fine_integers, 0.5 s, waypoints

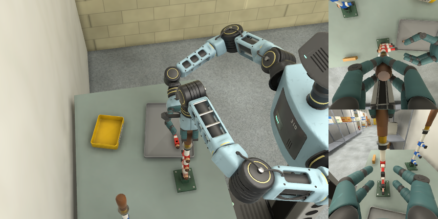R 431 -166 242, 0 94 -34, 100 0 0, 42, tips 19 -29 131, 19 29 131, -19 29 131, -19 -29 131. L 430 -68 353, 0 0 -100, -13 -99 0, 0, tips 20 5 128, 19 -8 129, -19 -8 129, -19 9 130. Base. Camera 615 596 1403, -9 -60 -80, -99 17 -1
43076,-16560,24170,-14618,-14629,-10261,4191,1858,-2911,13106,1857,2900,13118,-1857,2935,13071,-1857,-2892,13105,42954,-6802,35338,31343,-2063,8,0,2011,543,12772,1857,-790,12926,-1857,-824,12934,-1857,925,12961,0,0,0

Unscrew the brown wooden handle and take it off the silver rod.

43064,-16580,24177,-14618,-14628,-10263,4202,1858,-2853,13113,1857,2929,13122,-1857,2942,13065,-1857,-2913,13109,42966,-6885,35492,26970,16074,-8,0,1837,-904,11958,1857,1910,11127,-1857,1915,11093,-1857,-1925,11111,1,6,-1
